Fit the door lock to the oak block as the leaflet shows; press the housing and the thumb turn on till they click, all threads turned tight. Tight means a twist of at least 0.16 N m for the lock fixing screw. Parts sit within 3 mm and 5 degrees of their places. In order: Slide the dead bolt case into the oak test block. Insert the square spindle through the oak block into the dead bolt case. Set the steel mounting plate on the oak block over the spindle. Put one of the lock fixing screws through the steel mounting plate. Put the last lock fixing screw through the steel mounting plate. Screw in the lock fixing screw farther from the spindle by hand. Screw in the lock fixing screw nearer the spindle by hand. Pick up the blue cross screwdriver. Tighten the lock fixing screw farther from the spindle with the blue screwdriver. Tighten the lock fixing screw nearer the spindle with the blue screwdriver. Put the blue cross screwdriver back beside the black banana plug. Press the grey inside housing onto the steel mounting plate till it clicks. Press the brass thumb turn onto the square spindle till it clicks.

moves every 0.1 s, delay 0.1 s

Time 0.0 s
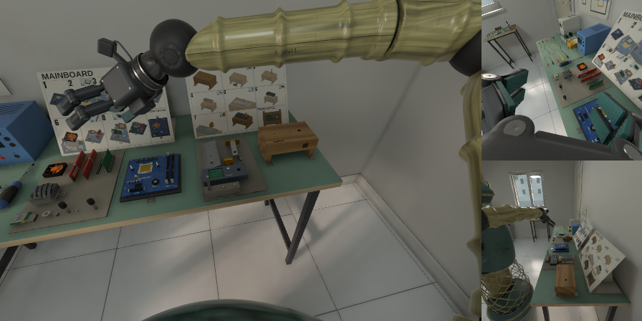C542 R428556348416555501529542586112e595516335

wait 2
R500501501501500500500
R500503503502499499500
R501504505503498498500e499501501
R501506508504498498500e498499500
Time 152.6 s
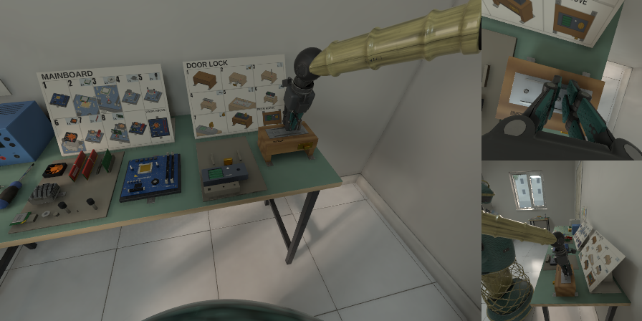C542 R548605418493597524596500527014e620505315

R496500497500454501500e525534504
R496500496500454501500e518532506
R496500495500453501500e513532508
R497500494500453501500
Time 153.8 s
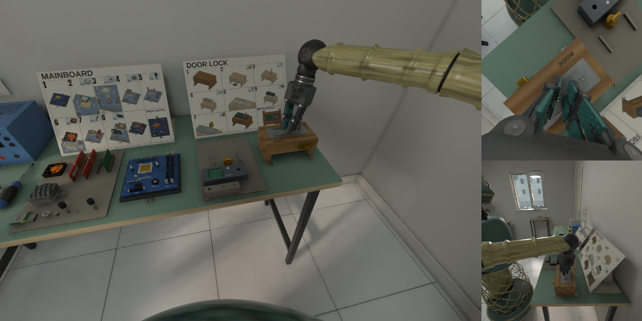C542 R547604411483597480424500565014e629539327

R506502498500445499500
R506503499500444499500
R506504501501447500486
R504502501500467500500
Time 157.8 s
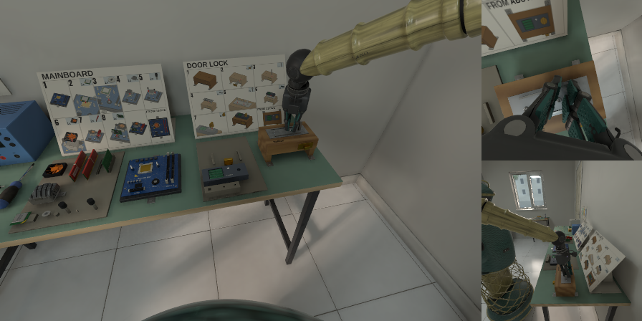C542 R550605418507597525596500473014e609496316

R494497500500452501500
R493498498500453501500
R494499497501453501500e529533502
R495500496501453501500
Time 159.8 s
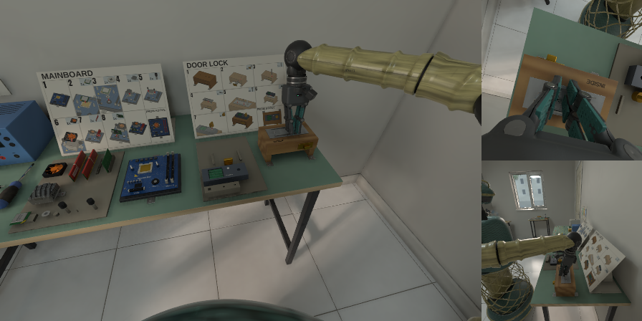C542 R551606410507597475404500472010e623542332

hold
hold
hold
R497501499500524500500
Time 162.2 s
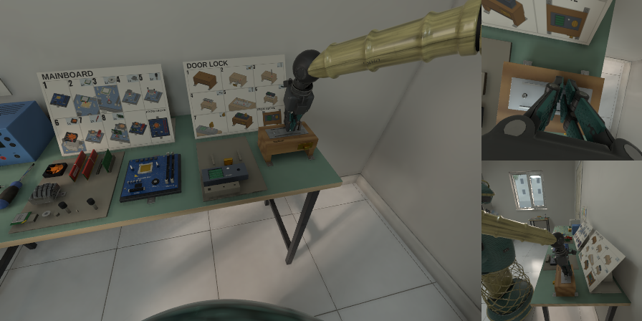C542 R549606418500597526600500500007e618504316

R503500499500531500500
R501500499500513499510
R500500499500503500506
hold
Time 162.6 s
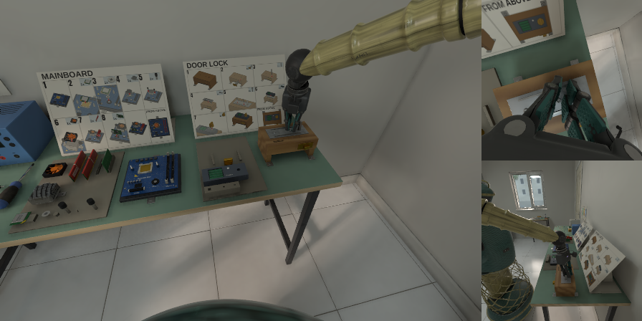C542 R551606418509597524593500464017e607496316

hold
R499501500500498500500
R497499501500482500500
R495498501500463500500e529517497
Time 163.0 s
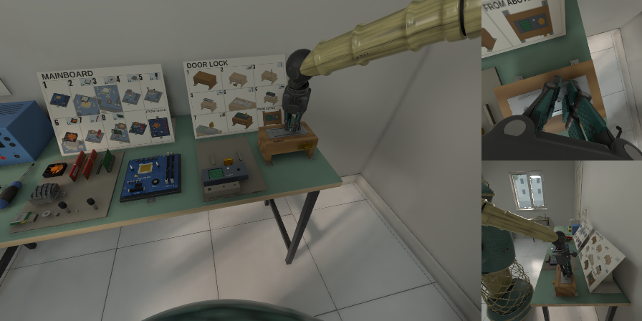C542 R551606418508597524595500468014e608496316

R495497500500454501500
R494497499500452501500
R494498499501453501500
R495499498501453501500
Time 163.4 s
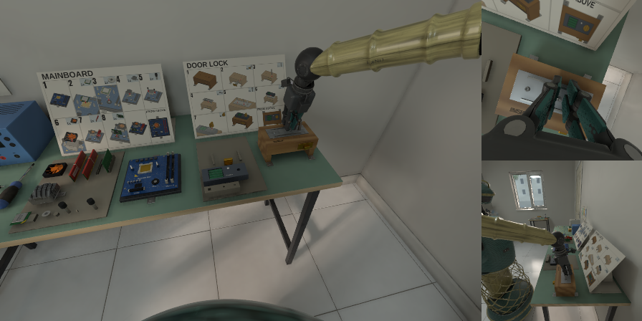C542 R548605418492597524594500533014e621506315

R495500496500453501500
R496500495500453500500
R496500495500453500500
R497500494500453501500
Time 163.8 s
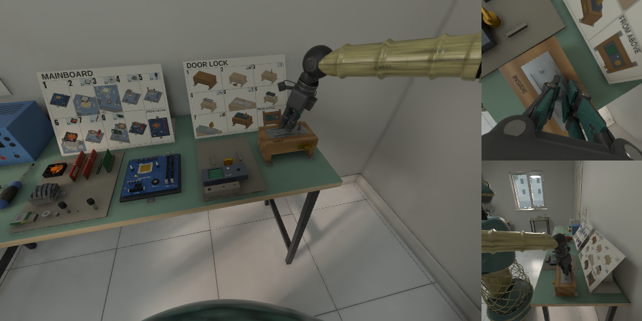C542 R546605416478597513551500586014e632521317

R498500494500452501500
R499500494500452500500
R500500494500451500500
R501500494500450500500
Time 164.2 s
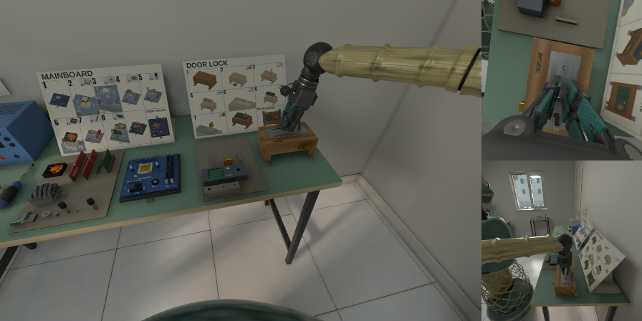C542 R546605413475597496483500598014e634533321

R503501495500449500500
R504501495500447500500
R505501496500446500500e483506514
R505500497500446500500
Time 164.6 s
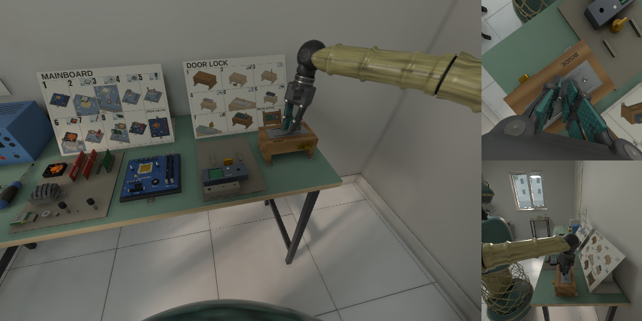C542 R548605411484597479419499558014e630540327

R506501498500445499500
R506503499500444499500
R506504501500446499486
R504503501500465499500
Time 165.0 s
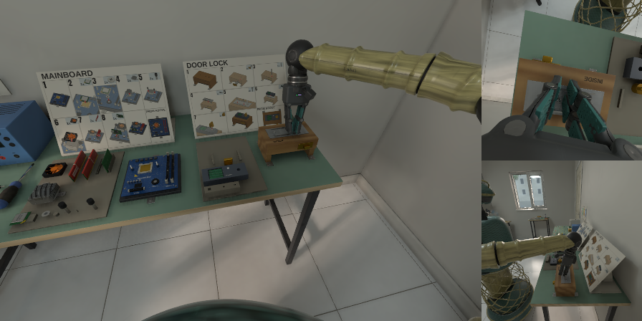C542 R550606410504597474402499481014e624542332

R501501500501486499500
hold
R500500500500500500500
hold
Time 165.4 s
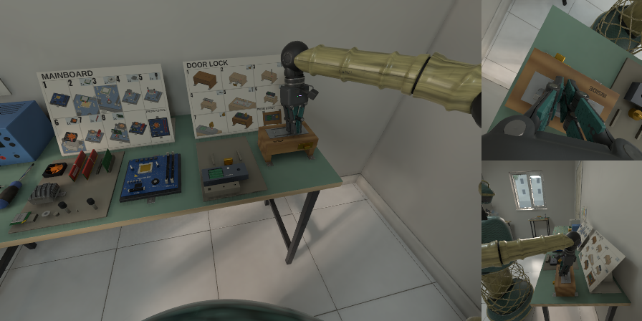C542 R551606411510597477408500460007e622542333

hold
R497501499500523500500
R494500499500547500500
R493500500500556499500
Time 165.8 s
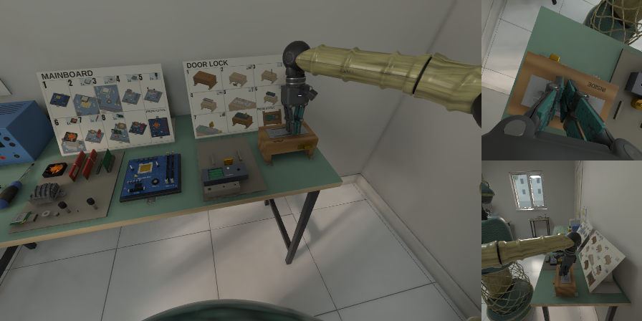C542 R550606410505597475402500482007e623542333

R493500501500557499500
R493500503500556499500
R494500504500555500500
R495500505500554500500
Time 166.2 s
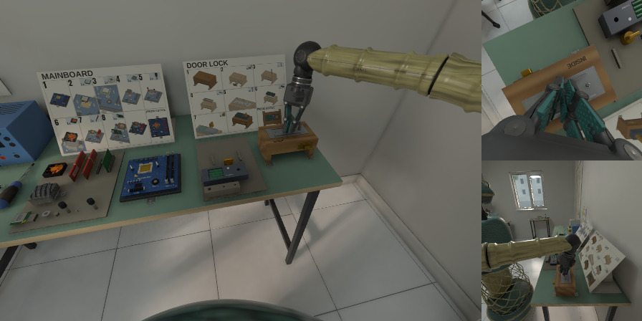C542 R547606411485597479420500560007e628541329

R496500505500553500500
R497500506499552500500
R498500506499550500500
R499500506499549499500
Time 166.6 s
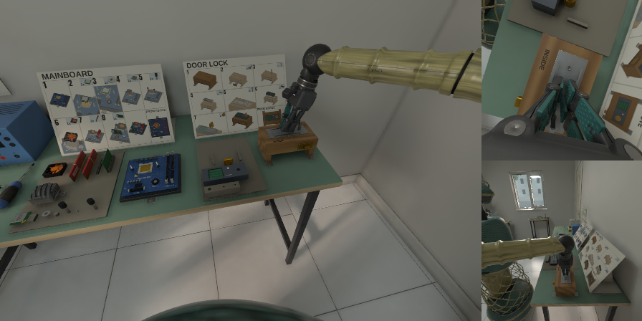C542 R546606414474596496484500599007e634536323

R500500506500549499500
R501500505500548500500
R502500505500547500500
R503501504499546500500e484465493
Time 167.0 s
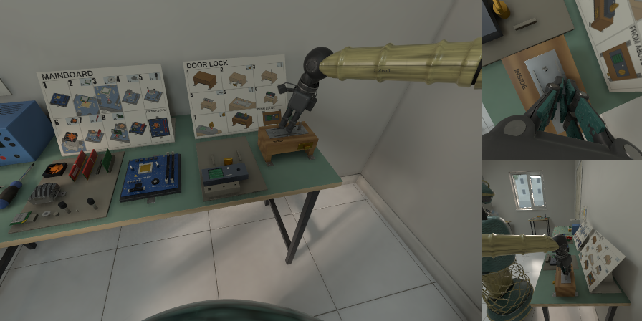C542 R546606416478596514553500585007e634526318

R503501504499545499500e478464495
R504501503500545499500e474465497
R504502503500546500500e471467498
R504502502500540500500
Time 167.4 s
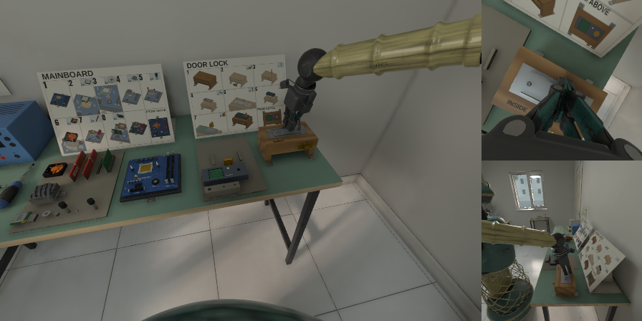C542 R548606418491597524594500533000e625511316

R502502502500523499500
R500502501
R499502501501501500500
hold
